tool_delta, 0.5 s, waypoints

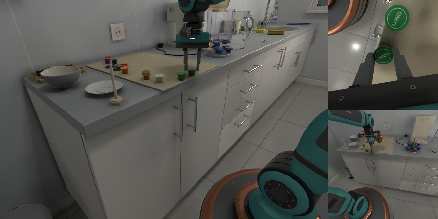R 98 196 695, 0 100 0, -98 0 22, 32. Camera 1085, -1 47 88, 100 3 0

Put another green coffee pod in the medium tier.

R458482470500500500498
